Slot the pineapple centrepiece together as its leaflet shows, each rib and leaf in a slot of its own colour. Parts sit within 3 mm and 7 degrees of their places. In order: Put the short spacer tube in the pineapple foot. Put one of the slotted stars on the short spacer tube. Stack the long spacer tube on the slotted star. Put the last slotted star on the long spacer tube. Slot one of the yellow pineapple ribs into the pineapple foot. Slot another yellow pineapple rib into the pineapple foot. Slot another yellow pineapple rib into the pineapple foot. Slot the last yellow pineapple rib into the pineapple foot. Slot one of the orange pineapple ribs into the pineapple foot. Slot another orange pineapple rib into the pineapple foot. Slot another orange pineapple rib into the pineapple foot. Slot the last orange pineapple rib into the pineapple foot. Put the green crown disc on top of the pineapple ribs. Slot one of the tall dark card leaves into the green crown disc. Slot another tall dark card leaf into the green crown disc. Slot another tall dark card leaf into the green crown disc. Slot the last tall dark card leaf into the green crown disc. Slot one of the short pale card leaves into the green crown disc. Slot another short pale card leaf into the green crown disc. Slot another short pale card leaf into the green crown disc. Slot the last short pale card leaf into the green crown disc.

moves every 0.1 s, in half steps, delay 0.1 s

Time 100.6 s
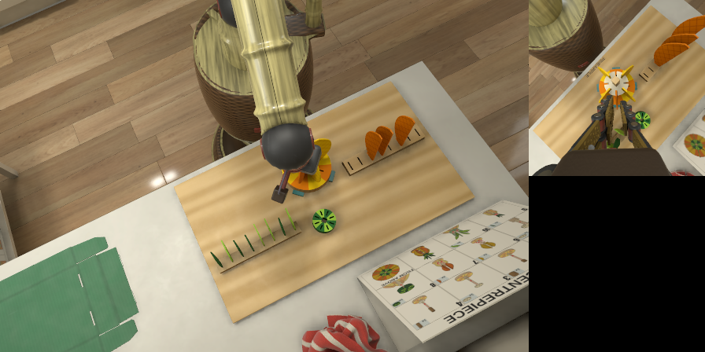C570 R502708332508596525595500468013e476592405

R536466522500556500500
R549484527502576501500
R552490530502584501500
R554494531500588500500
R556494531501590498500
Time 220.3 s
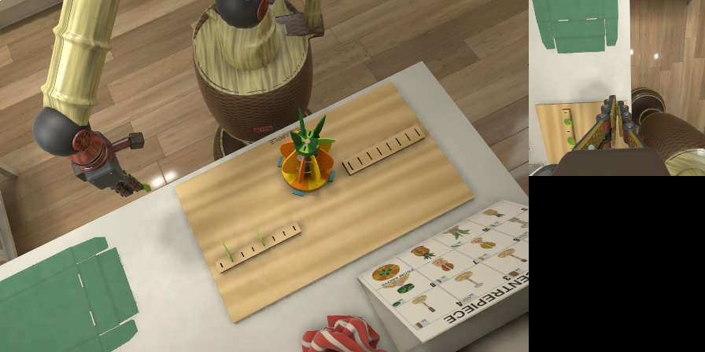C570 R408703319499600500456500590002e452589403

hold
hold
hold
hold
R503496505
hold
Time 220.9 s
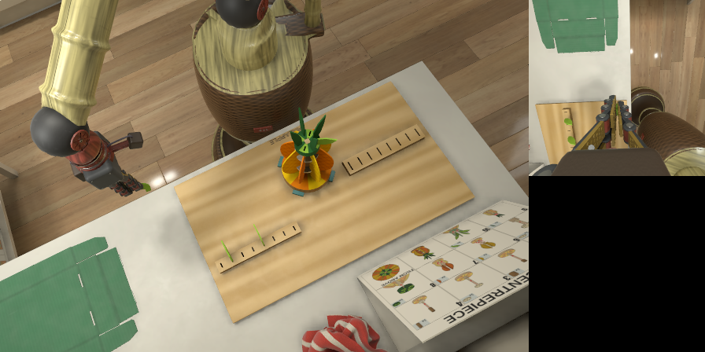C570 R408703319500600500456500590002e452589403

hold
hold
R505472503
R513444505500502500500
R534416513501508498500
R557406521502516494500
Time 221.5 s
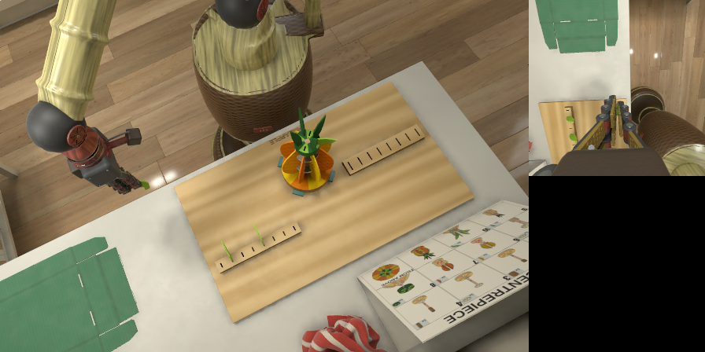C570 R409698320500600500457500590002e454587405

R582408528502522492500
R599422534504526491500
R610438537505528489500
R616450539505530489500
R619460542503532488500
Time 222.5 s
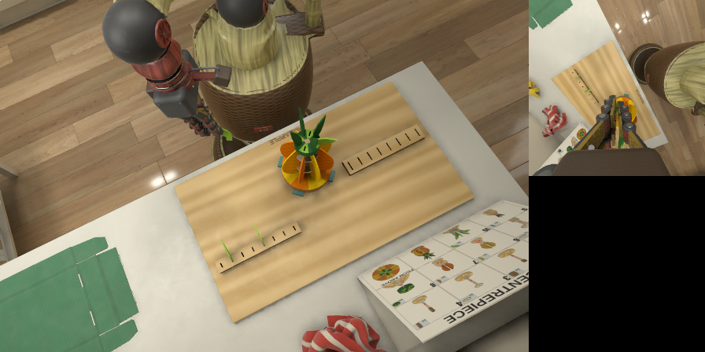C570 R462670338514599500505499600002e470582439

R615502541500532485500
R604510536499528487500
R578526527499522489500
R551540519498514491500
R524558510500508494500
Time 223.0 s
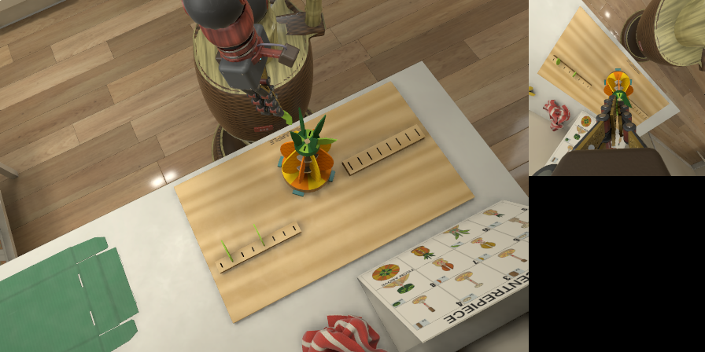C570 R490672348522597494530499595002e468584453

R507568504
R499556502
R497536503
R497514505
R497502503
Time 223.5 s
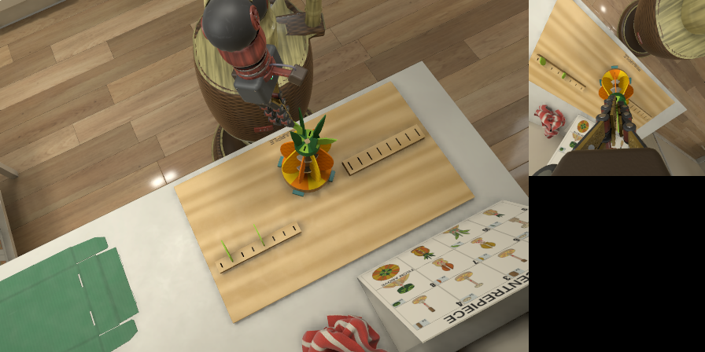C570 R493687349525597494533498594002e467584451

hold
hold
hold
hold
R495498503
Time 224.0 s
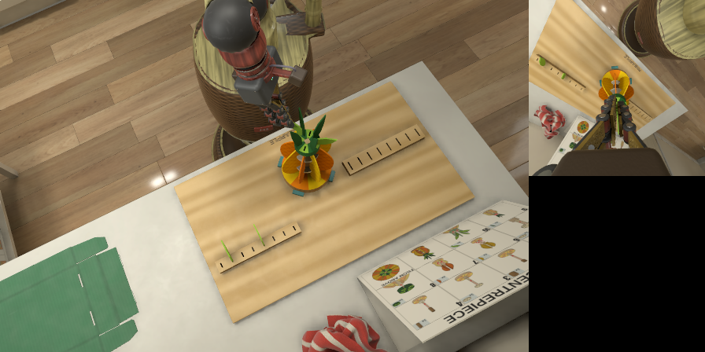C570 R493687349524597493533498594002e467584451

R494498500
hold
hold
hold
R497506503
R497514503
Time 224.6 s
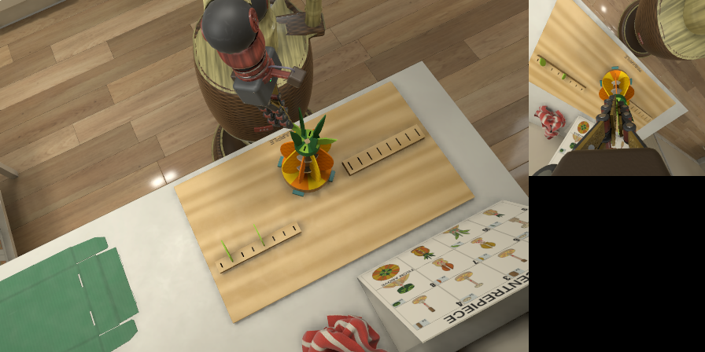C570 R493688349524597493533498594002e467584450

R498518501
R498514499
R499512502
R499512504
R497516503
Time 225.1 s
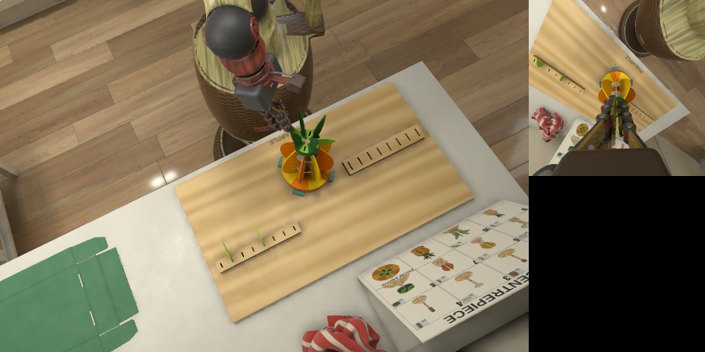C570 R493692349524597494533498594002e468584448

R498518501e502494486
R498516501e500494485
R498510501e500496492
Re499500496
hold
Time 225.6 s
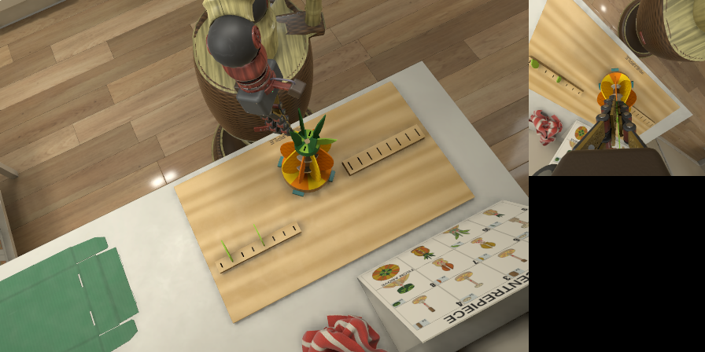C570 R493697349525597493533498594002e468583446

hold
R498498501500500500510
R498498501500500500507
hold
hold
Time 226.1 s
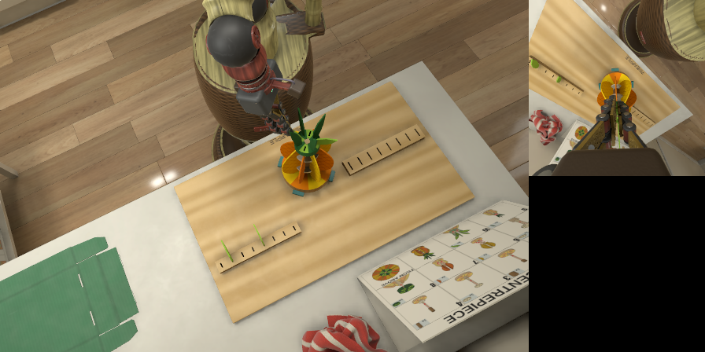C570 R493697349525597493534498594002e468583446

hold
hold
hold
hold
hold
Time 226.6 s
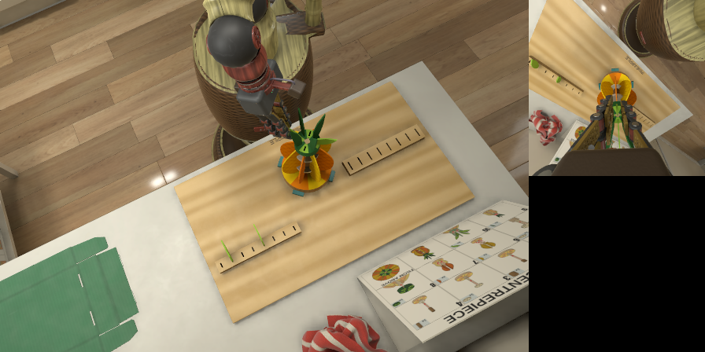C570 R493697349524597493534498594013e468583446

hold
hold
R498472501
R498444501
R498412501
R498396501500498500500
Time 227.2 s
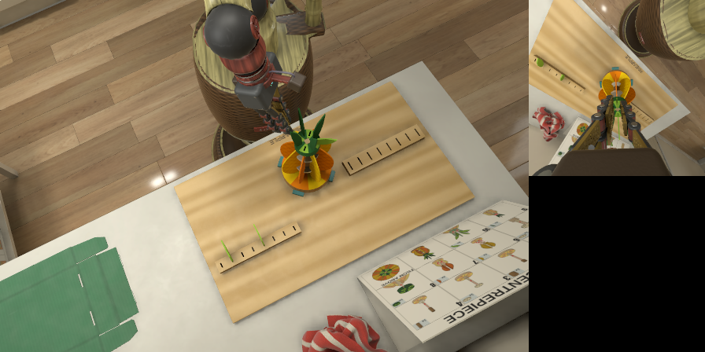C570 R493689349524597493534498594013e468583449

R495404495501490502500
R491428485503476505500
R484462467503450511500
R476486450502426517500
R472502441501412521500
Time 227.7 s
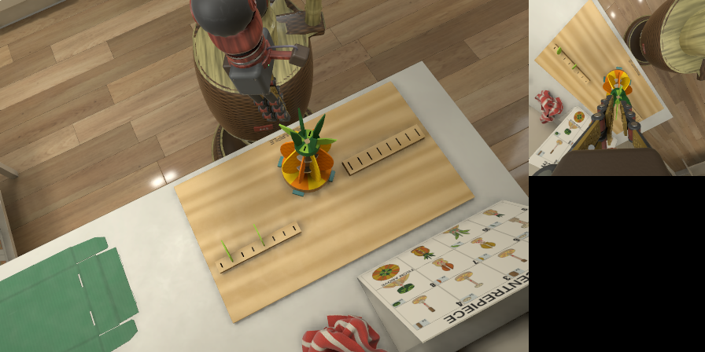C570 R490671344519598499508499600013e468582448

R470508440496408522500
R470514442491408520500
R469518444487408519500
R472526443485408517500
R470532440482410514500
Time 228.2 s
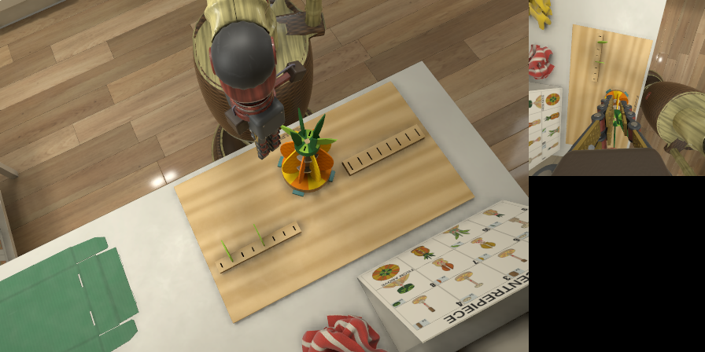C570 R483675328499600501431499572013e470582429

R470542440481412509500
R472548443480414507500
R475560446478418505500
R476570448477422500500
R479584455480430497500
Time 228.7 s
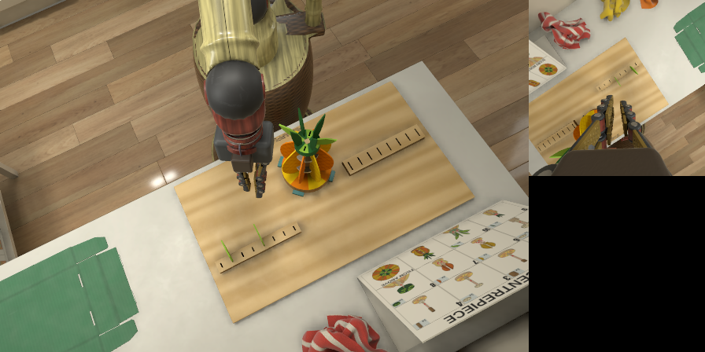C570 R477688312499598482400500502013e470583422

R479598461482438497500
R483612471486450496500
R489620480490464497500
R492620492492482498500
R496612499
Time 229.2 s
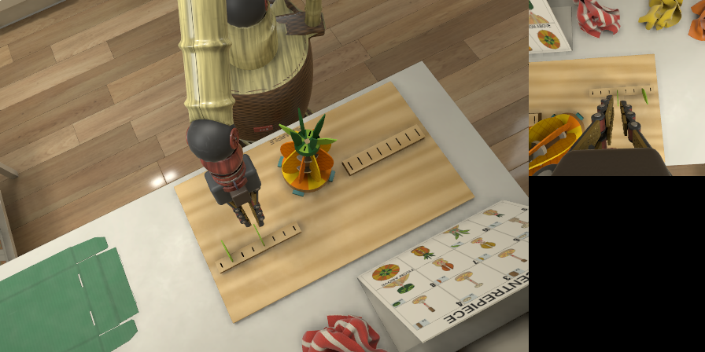C570 R474717302513596475410500456013e468588406

R497590503498500499500
R498570506
R499548504
R499532504
R498514501
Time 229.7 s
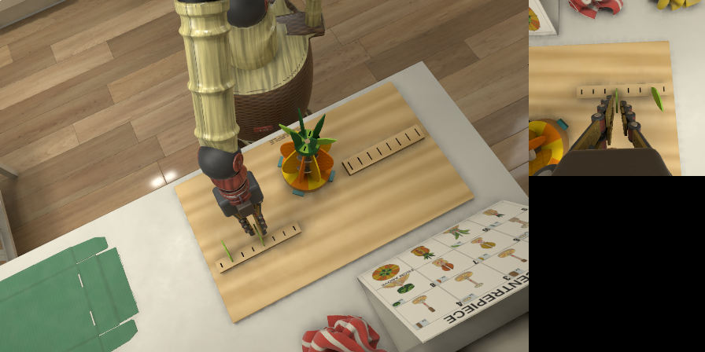C570 R473737302514596474411500455013e467594392

hold
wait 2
R499496502500500500487
hold
R499498502
hold
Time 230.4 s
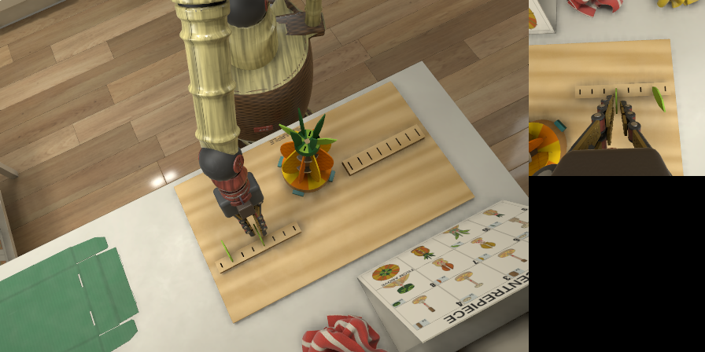C570 R473739302514596474410500455013e467595391

hold
hold
hold
hold
hold
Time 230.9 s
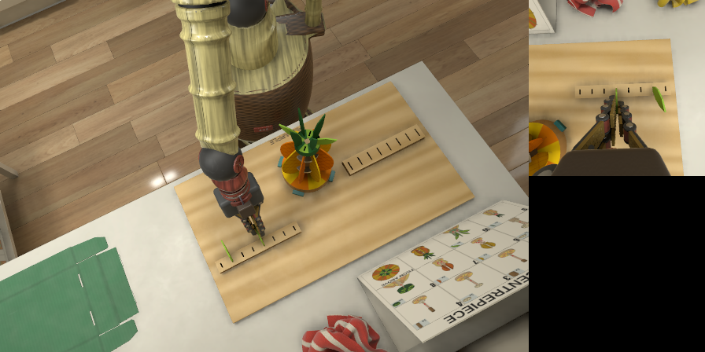C570 R473739302514596474410500455002e467595391

hold
R499486502
R499470502
R499442502
R499414502
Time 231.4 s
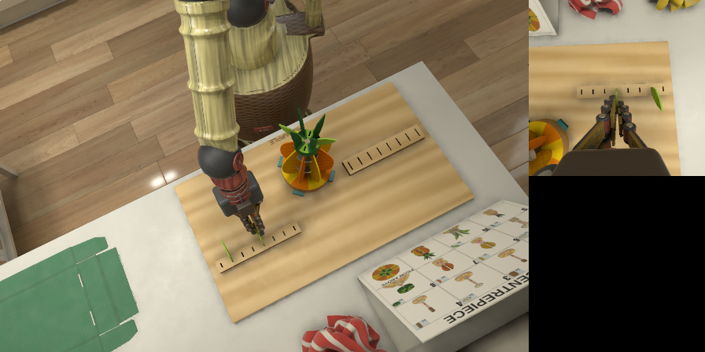C570 R473735302513596474411500455002e467594392

R499390502500498500500
R501376504500492500500
R506374508500482500500
R515378514502466501500
R521390522502450501500
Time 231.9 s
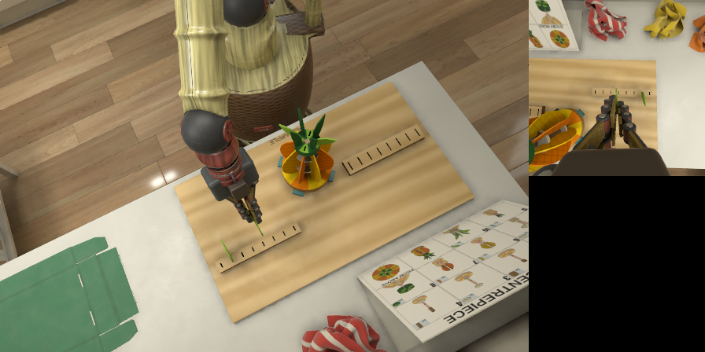C570 R475706304516595474415499447002e468587410

R526402527502436501500
R531416533502424499500
R535428534502416499500
R535442538502412501500
R537452539502410501500
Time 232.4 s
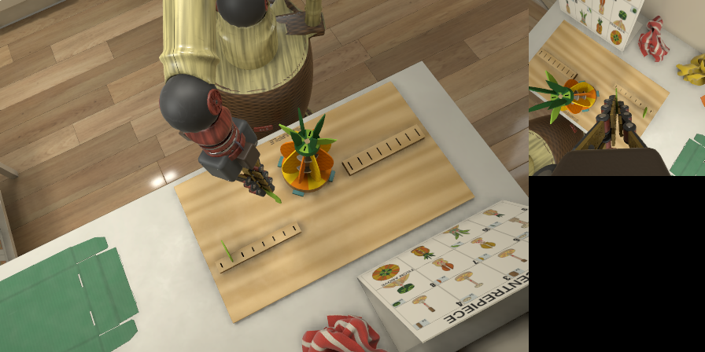C570 R482683312527596489464499407002e468584418

R539462541502408501500
R539470541502406501500
R538474543502406501500
R536480543502408499500
R535486540501408498500
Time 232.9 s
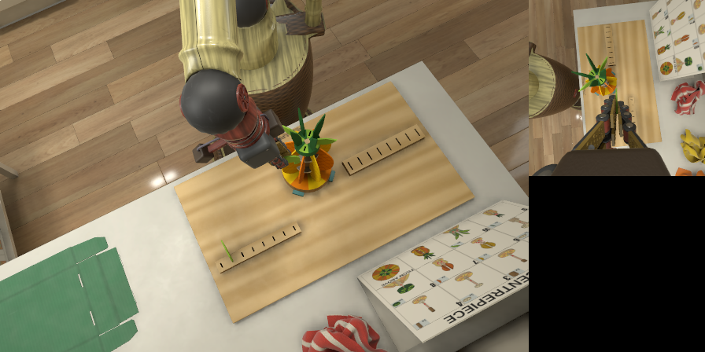C570 R493675322524596512545500411002e470584416

R535494540501410498500
R532502537500418500500
R525514531500432500500
R517532521500454500500
R506552510501480498500
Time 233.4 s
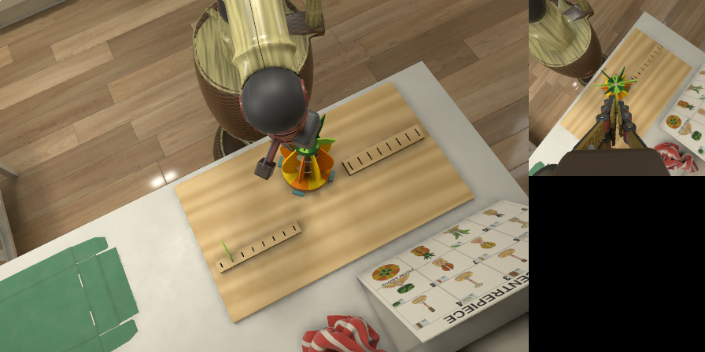C570 R501676331510596525593500464002e473585413

R497556503
R495544503
R497522503
hold
hold
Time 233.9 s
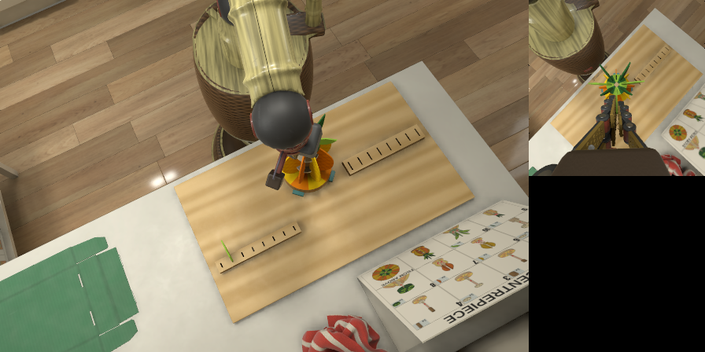C570 R501687332509596526595499468002e474586410

hold
hold
R498506499
R498514501
R499516502
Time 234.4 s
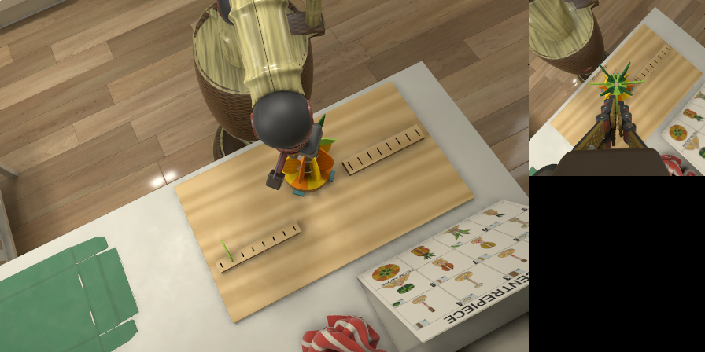C570 R501688332509596526595500468002e474586410

R499512502
R497510503
R497512503
R498516501
R498520501
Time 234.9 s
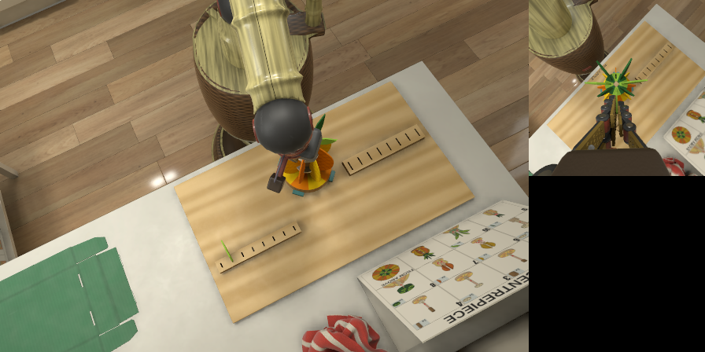C570 R501693332509596526595499468002e474587409

R498516501
R499512502
hold
R497498503
hold
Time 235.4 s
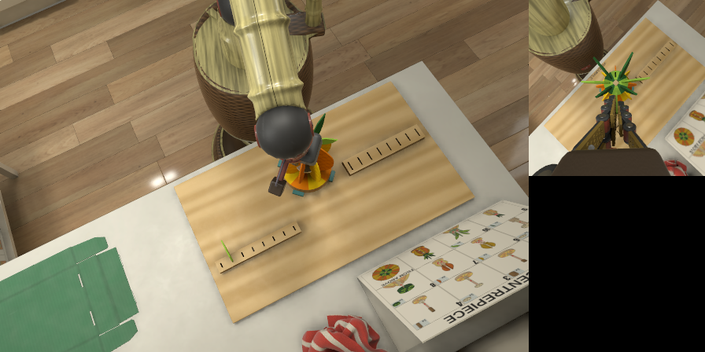C570 R502696331509596526595500468002e475587407

hold
R498498501500500500510
R498498501500500500507
hold
R497496503
hold
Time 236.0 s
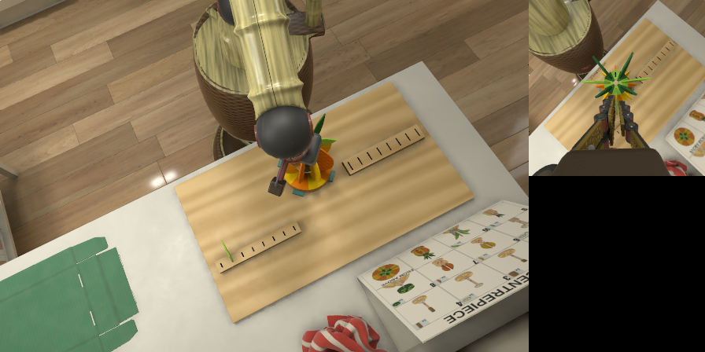C570 R501697332509596526595500468011e475587407

hold
hold
hold
R498474501
R498448501
R498422501
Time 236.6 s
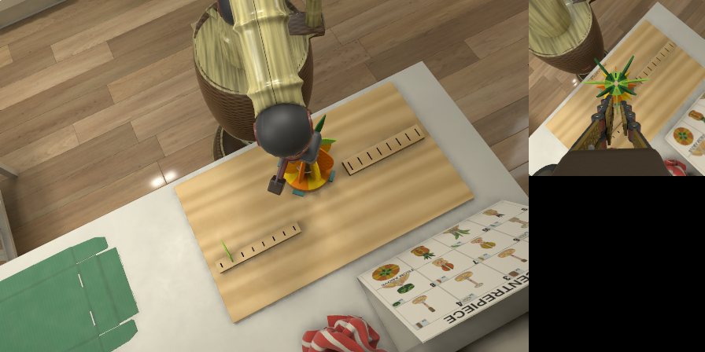C570 R501693332509596526595500468013e475587408

R496414501500502500500
R486430490500518500500
R471456478502538501500
R453480465502562499500
R443494458502576499500
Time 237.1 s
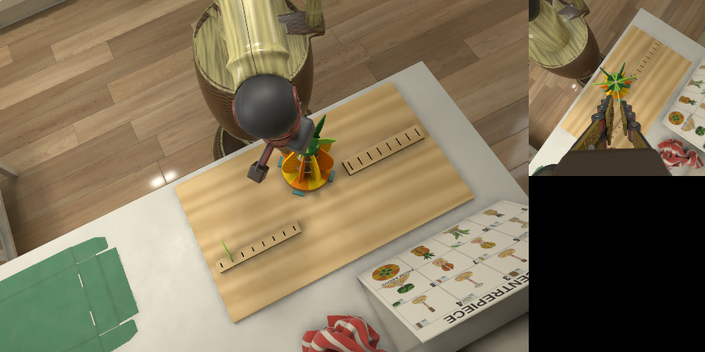C570 R498677328514596524587500450013e473585412

R439504457500584500500
R439508455500584500500
R441512456500584500500
R439518455500584500500
R439526455500584500500
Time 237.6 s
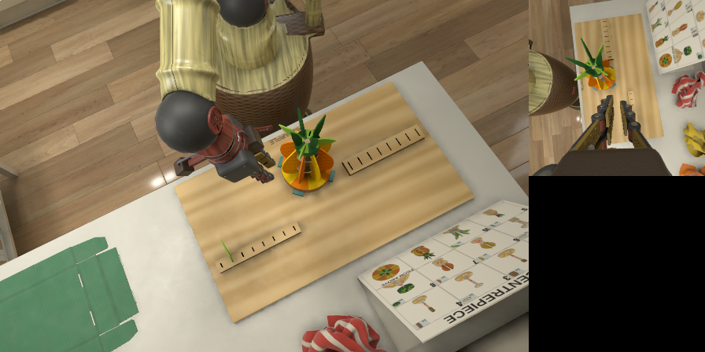C570 R482679316528596508528500404013e468585411

R439530455498582501500
R441538456498580501500
R443544458498580501500
R445554459498576501500
R448562462498572501500
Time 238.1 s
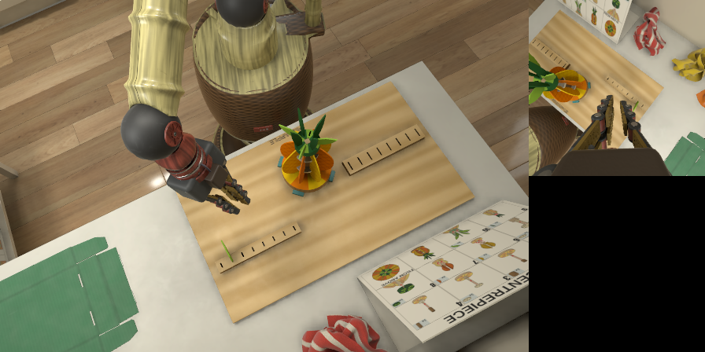C570 R467690303527596487455501411013e465587409

R453576465498568501500
R457586468498562501500
R463600476498550501500
R472608482498538501500
R484608490499524502500e488526435
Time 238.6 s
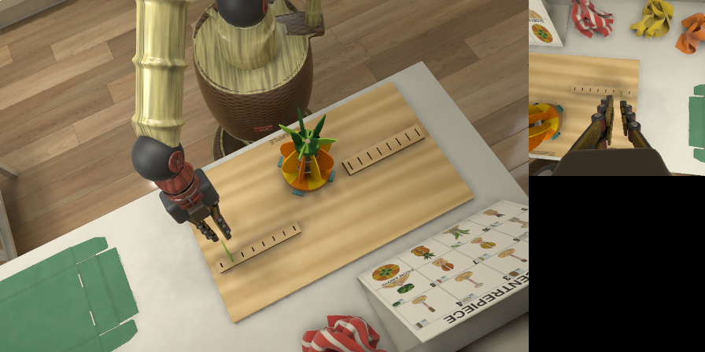C570 R455713294516595475415501448013e462591399

R493598496499512502500e488526437
R498580501498504501500
R501564504
R503542505
R503530505
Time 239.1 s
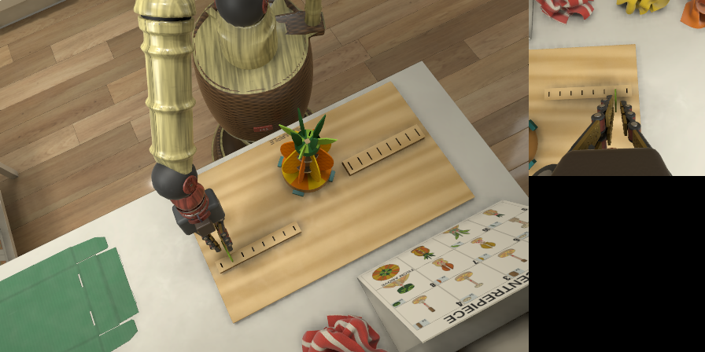C570 R454736292514595474410501456013e459597386

R501514502
hold
hold
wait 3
R503496503
hold
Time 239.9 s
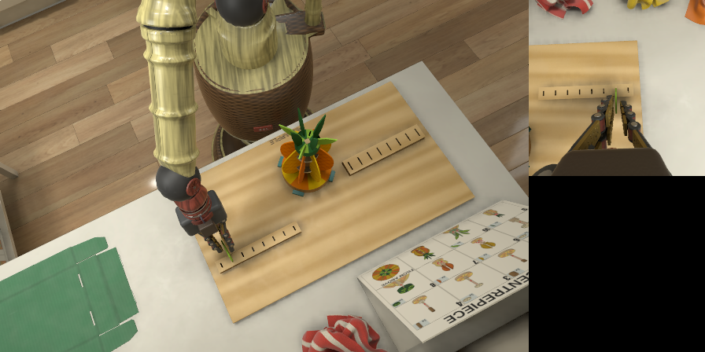C570 R454739293514595473410500455013e459599384

hold
hold
R500498500500500500487
hold
hold
hold
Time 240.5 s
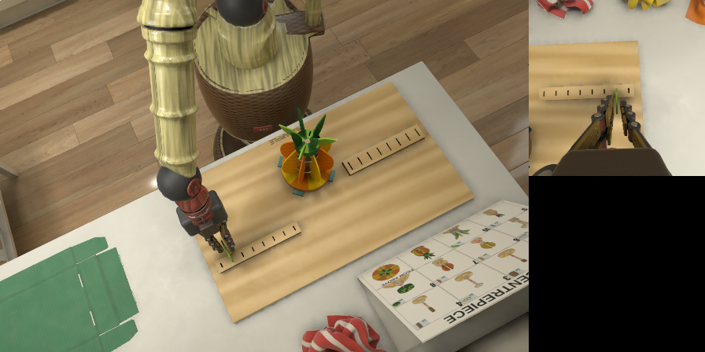C570 R454739293514595473410500455013e459599384

hold
hold
hold
hold
hold
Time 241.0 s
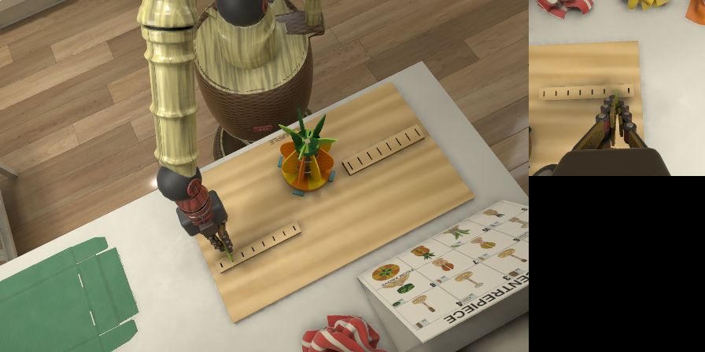C570 R454739293514595473410500455002e459599384

hold
R501486502
R501470502
R499442502
R501414502
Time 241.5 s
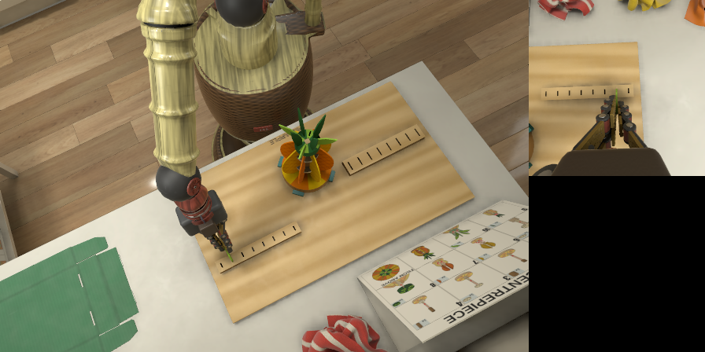C570 R454736292514596474410500456002e459598385

R503390505
R505378505
R510372511500504500500
R521372524502510501500
R534378538502514501500
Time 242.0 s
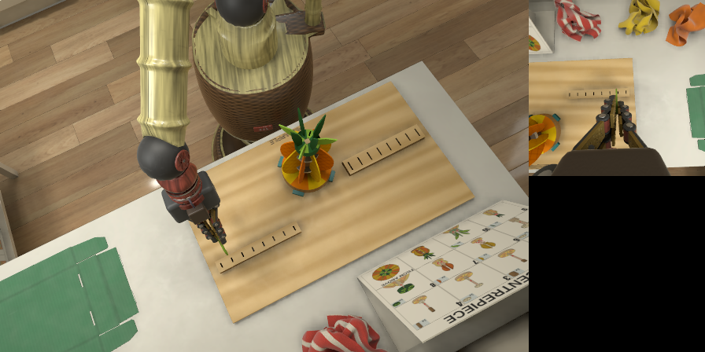C570 R455709294513595472410500457002e463589401

R545386551502516499500
R554400562502520499500
R560412570502524499500
R567424577502526499500
R572434581502528499500
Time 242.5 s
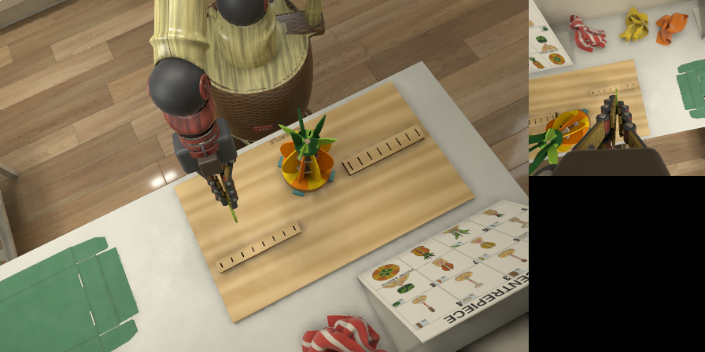C570 R467681308508595471404500472002e468582427

R575446586502530499500
R578456589502530499500
R580464591502530499500
R579472593503532497500
R579480593503532497500
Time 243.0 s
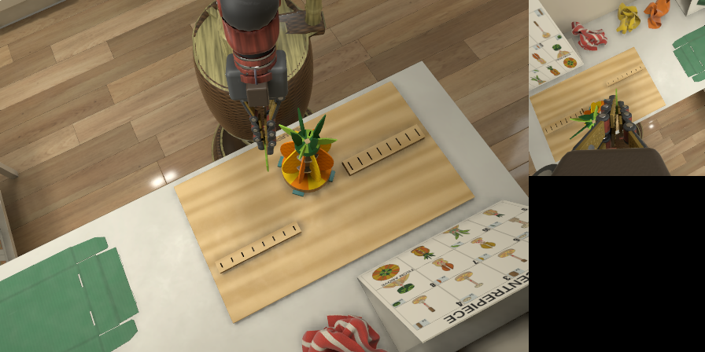C570 R487668331499595470400499499002e465583451

R579490593505530497500
R575500586505528497500
R565510577503528497500
R547530556503520497500
R525558531
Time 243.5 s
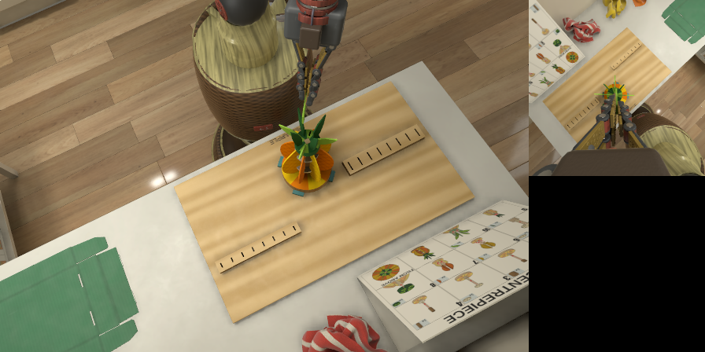C570 R507667354492596472404500527002e453585457

R507574512
R499576504
R497562503
R497544503
R499522504
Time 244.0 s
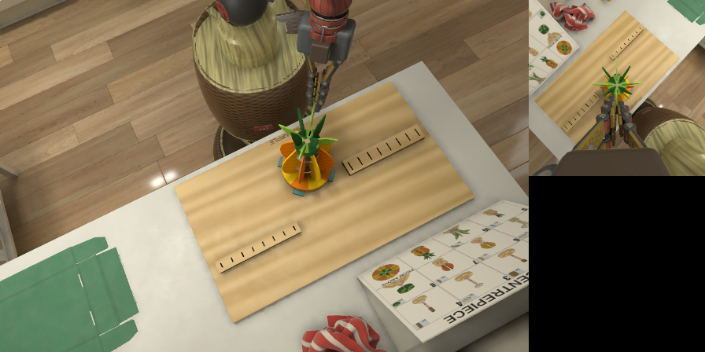C570 R510685357492596474405500530002e454585453

hold
hold
hold
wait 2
R496498501
R494498500
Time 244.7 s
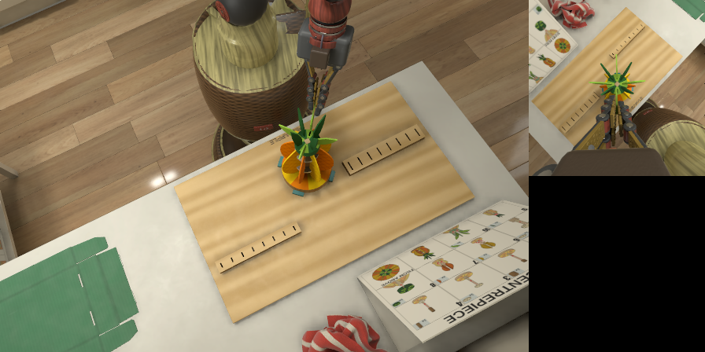C570 R510688358492596474405500530002e455585452

hold
hold
hold
R498506501
R498514501
R498518501
